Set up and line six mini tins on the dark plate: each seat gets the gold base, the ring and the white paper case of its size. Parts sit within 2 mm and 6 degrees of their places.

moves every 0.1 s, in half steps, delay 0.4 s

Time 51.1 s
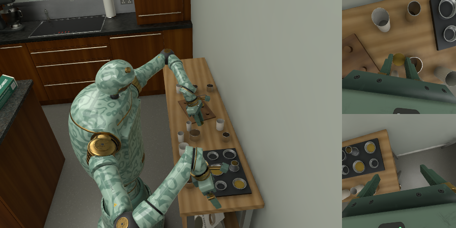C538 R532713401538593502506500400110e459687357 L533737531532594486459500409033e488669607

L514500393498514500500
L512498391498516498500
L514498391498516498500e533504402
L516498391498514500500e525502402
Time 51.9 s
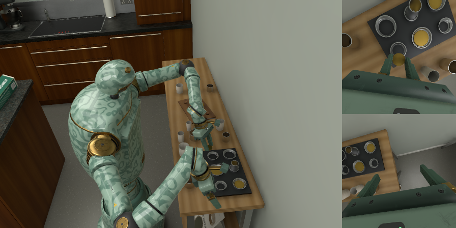C538 R532713401538593502506500400110e459687357 L539737483528594479440501420033e514667566

L516500397498510498500
L513498409498510498500
L509500430498508500500
L509502461498506498500
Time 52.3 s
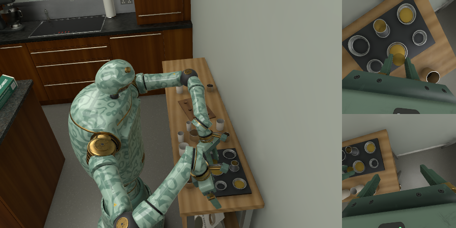C538 R532712401538593502506500400110e459687357 L541737459526594477433500426033e517669544

L507502482
hold
hold
L500498500
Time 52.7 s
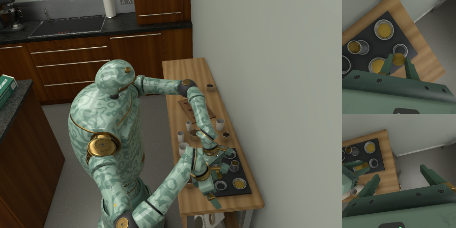C538 R532712400538593502506500400110e459687357 L543737441524594475428500431033e514673525

hold
L502504498
L506512494
L509522491
L509530491
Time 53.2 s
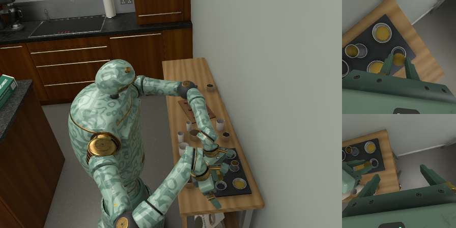C538 R532712401538593502506500400110e459687357 L544738439525593474427500431033e513674523

L506532494
L502528498
L498520500
L498512500
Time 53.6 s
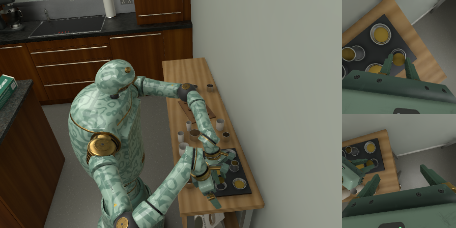C538 R532712401538593502506500400110e459687357 L545740438525593474427500431033e512676521

L500506500
hold
hold
hold
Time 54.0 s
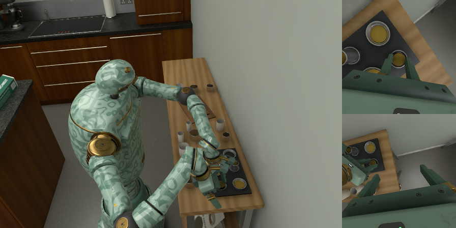C538 R532712401538593502506500400110e459687357 L546747437525593474427500431033e512680519

hold
hold
L498500502
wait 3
L498498500500500500512
hold
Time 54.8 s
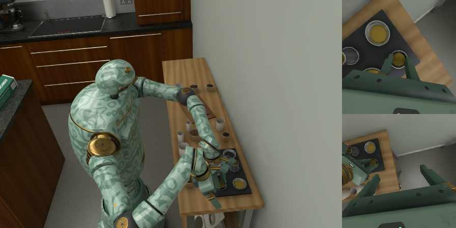C538 R532712401538593502506500400110e459687357 L546748437525593474427500431033e512681519

hold
hold
L500490502
L500476504
L495458518500498502500
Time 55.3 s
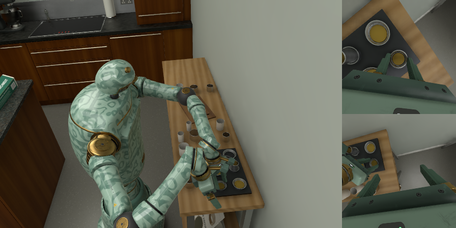C538 R532712401538593502506500400110e459687357 L546748437525593474427500431045e512680519

L487442539502496502500
L481444565
L476458584502498502500
L471476594502496504500
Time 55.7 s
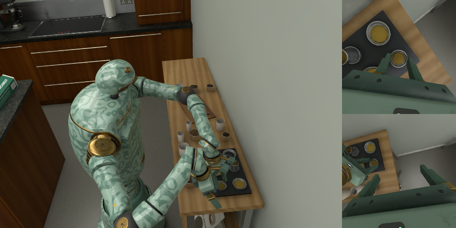C538 R532712401538593502506500400110e459687357 L546746437525593474427500431045e512679520

L471490600504494504500
L470498602
L469500600504496502500
L468500602504494504500
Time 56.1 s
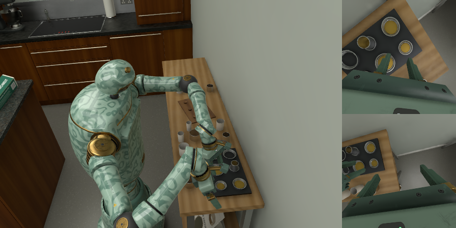C538 R532712401538593502506500400110e459687357 L542735450525594475429500430045e516669534

L470500602504494504500
L470500602504494504500
L468500602504494504500
L469500600504496504500
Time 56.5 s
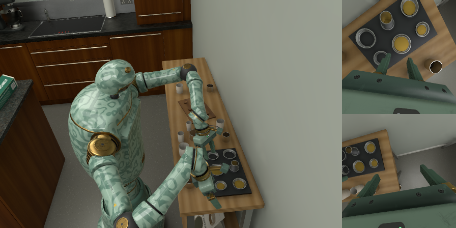C538 R532712401538593502506500400110e459687357 L536733472525594477431500427045e516665554

L469500600504496504500
L471500600504494504500e447492590
L471500600
L469502600502496502500
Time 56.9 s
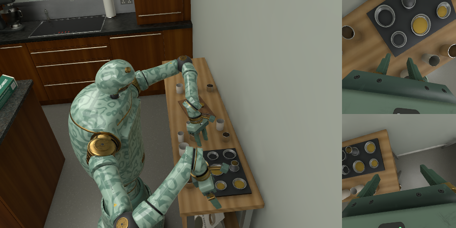C538 R532712401538593502506500400110e459687357 L530733494523595480435500424045e511664575

L469502600502494502500
L471502592504496504500
L474504580504496504500
L481506561
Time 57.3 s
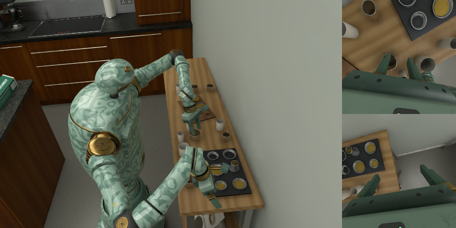C538 R532712401538593502506500400110e458687357 L524733516522596482437500422045e499663595

L489508535
L495510516
L498506506
hold
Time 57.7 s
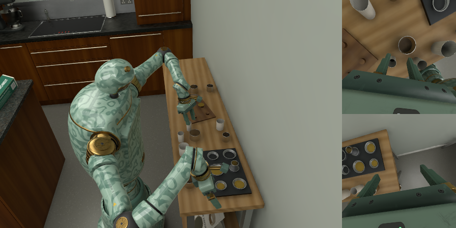C538 R532712401538593502506500400110e458687357 L518734536521596484440500420045e482667612

hold
hold
L498510500500498500497
L496522500
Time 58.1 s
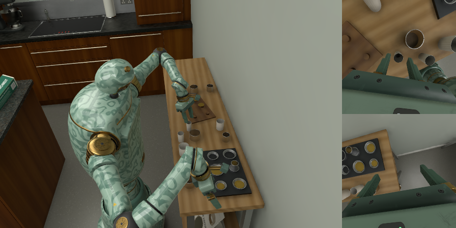C538 R532712401538593502506500400110e458687357 L517735540521597484440500420045e478669615

L496528500
L498528502500500500497
L500520502
L498512500500500500497
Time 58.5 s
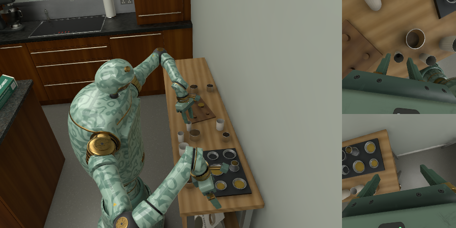C538 R532712401538593502506500400110e458687357 L516737541521597485441500419042e478670615

hold
L500502500
hold
hold
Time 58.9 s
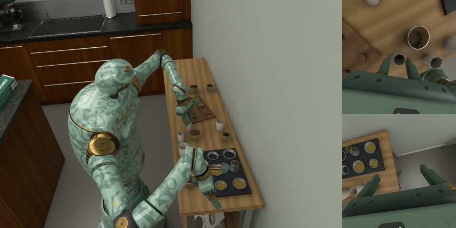C538 R532712401538593502506500400110e458687357 L516742541521597485441500420036e479672614

L498498500500500500497
hold
L500498500500500500497
hold
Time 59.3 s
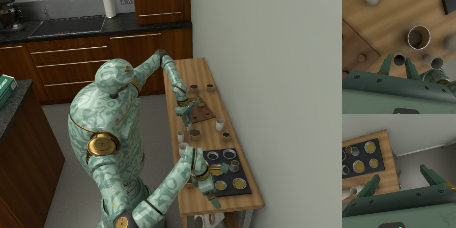C538 R532712401538593502506500400110e458687357 L516743541521597485441500420036e479672614

L500500500500500500497
hold
L498500500500500500497
hold
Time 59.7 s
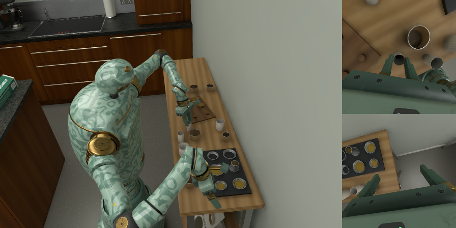C538 R532712401538593502506500400110e458687357 L516743541521597485441500420030e479672614

L500496500
L500482500
L502464498500502500500
L511442481500504500500e515468489
L525428458500506500500e536452469
L541440435500508500500
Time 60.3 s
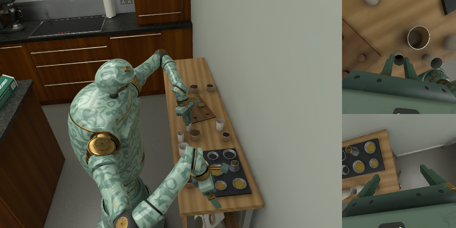C538 R532712401538593502506500400110e458687357 L516742541521597485441500420028e479672614

L552462420500510500500
L557482410500512500500
L557494408500512500500
L559498406498512498500
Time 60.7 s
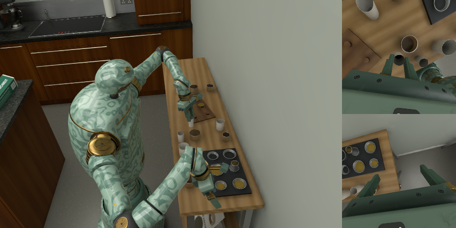C538 R532713401538593502506500400110e459687357 L520729534520597484438500422027e482666611

L559500408498512498500
L559500410498514498500
L559500408498514498500
L559500408498512498500
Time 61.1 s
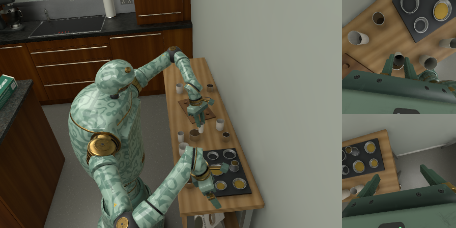C538 R532712401538593502506500400110e459687357 L533725514518597483431500427027e499660594

L559502406500512498500
L559500408500512498500
L559500410498512498500
L552500420498510498500
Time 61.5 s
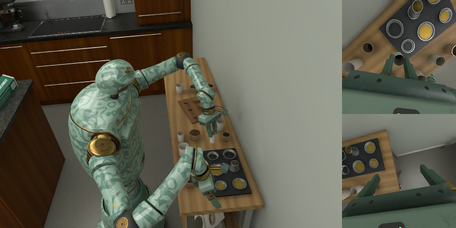C538 R532712401538593502506500400110e459687357 L545725494516597481424500435027e510660574

L545500433498508498500
L534502452
L522502472500502498500
L511500489500502498500
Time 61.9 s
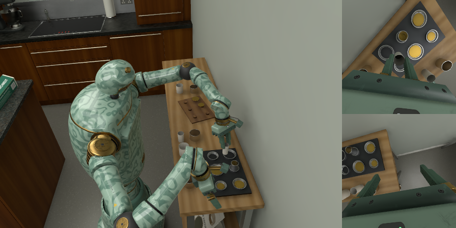C538 R532712401538593502506500400110e459687357 L558725474514597479419499442027e516663551

hold
hold
hold
L500500502500500498500
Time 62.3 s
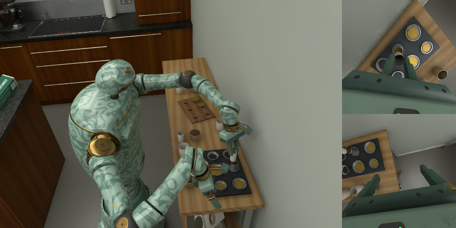C538 R532712401538593502506500400110e459687357 L564725464513597479417499445027e515666536

hold
L500500498
L505504492
L507508490
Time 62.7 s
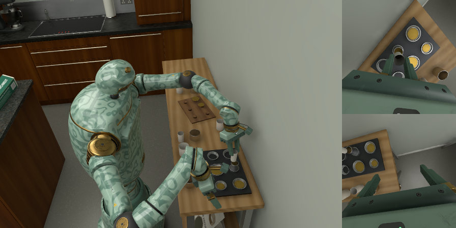C538 R532712401538593502506500400110e459687357 L564725464514597479416500445027e515666535

L507510492
L504516496
L500526498
L498536500
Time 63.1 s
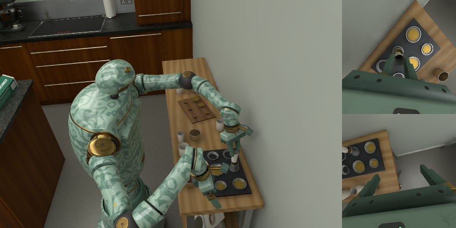C538 R532712401538593502506500400110e459687357 L565726463514597479417500445027e515667534

L498542500
L498538500
L500528500
L500516500
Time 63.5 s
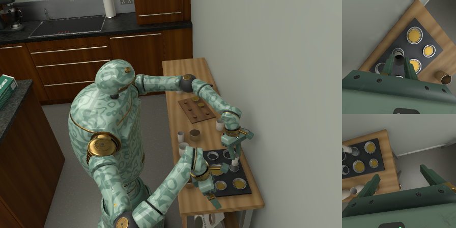C538 R532712401538593502506500400110e459687357 L566731462514597479417500445027e515670532

hold
hold
hold
L500500500
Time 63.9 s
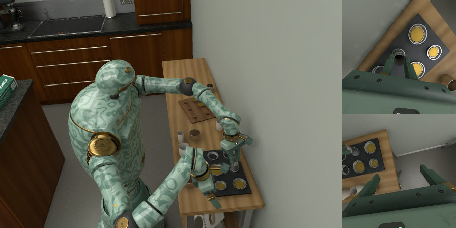C538 R532712401538593502506500400110e459687357 L566738462514597479417500445028e516674532

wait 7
R500500500500500500460 L500500500500500500529
R500500500500500500460
R498498500500500500477
R498498502
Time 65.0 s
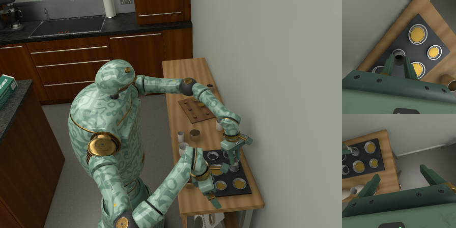C538 R532712401538593502506500400110e459687357 L566738462514597479417500445027e516675531

L498494502
R495502508 L498482502
R489506519502500502500 L495470512500498500500
R481514535 L489464545500492500500
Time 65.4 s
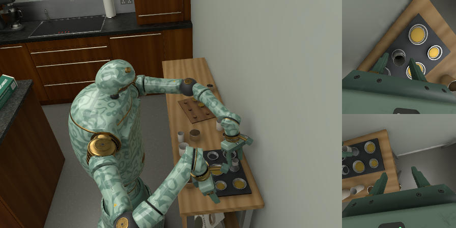C538 R532713401538593502506500400066e459687357 L566739462514597479417500445056e515675531

R474518548500500502500 L484466579500488502500
R469522562 L481478601500484502500
R467524566500500504500 L478490609502482502500
R465526566 L478498609502482502500
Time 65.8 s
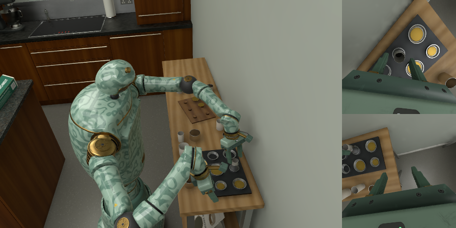C538 R531714403537593503506501400066e459687357 L565734464515597479417500444056e516672533

R465526566500500504500 L478500609502480504500
R465526566 L478500609502476504500
R467528564 L478500609504476502500
R467532562500500504500 L478500609504476502500
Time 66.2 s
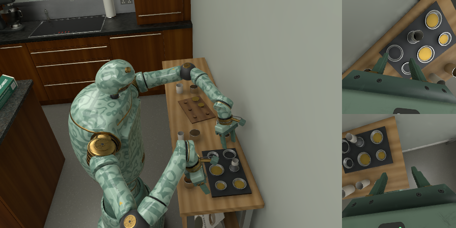C538 R524719417535594502506500400066e463688359 L561730486517597481425500434056e516666555

R468536560 L476500609502474504500
R472540554502498504500 L478500609502472504500
R477542544 L478500609502472504500
R484540531500500502500 L478500609504474504500
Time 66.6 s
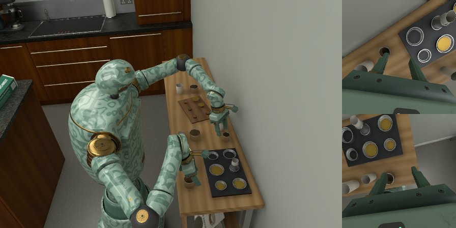C538 R517725431534594502505500400066e470690364 L557730509519597485437500422056e510664576

R491536517 L478500609504474502500
R495526508 L478500607502472502500
R498514502 L478500607502472504500
R498506500 L478500609502474504500e438510554
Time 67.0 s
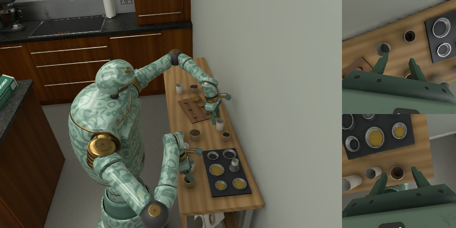C538 R512733441532595502506500400066e477695371 L553730530520597489452499412056e500664594

L478500609502476502500e434512549
L478502609502476502500e437516543
L478508609502476502500e439522538
L480520605502478502500e443526532
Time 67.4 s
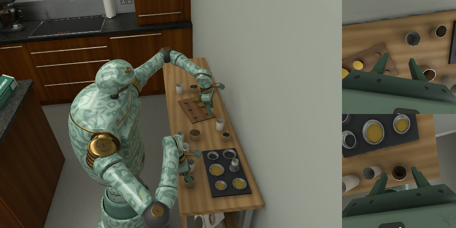C538 R511740444531595502506500400066e478699373 L548730556520598494473499404056e487666608

L481532597502480504500e454524525
L484546575502482502500
L490554547502484502500
L494546524502488502500
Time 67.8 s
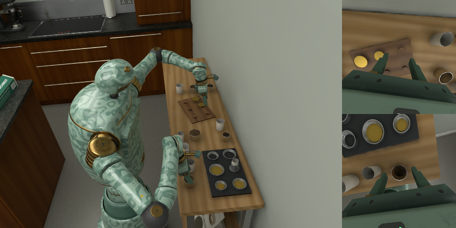C538 R511740444531595502506500400066e477699373 L544731580519598498491499400056e473670617

R500500500500500502500 L497530508500492500500
L498512502
hold
hold
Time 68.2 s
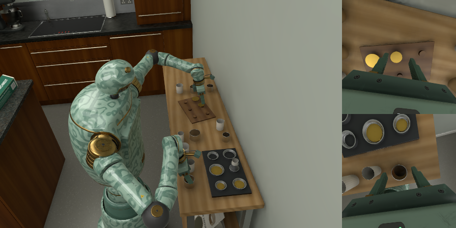C538 R511740444531595502506500400066e478699373 L541742594517599500504500400056e466675621

hold
R498514500 L496508502
R496530502500500498500 L492516501
R496538502 L492520501
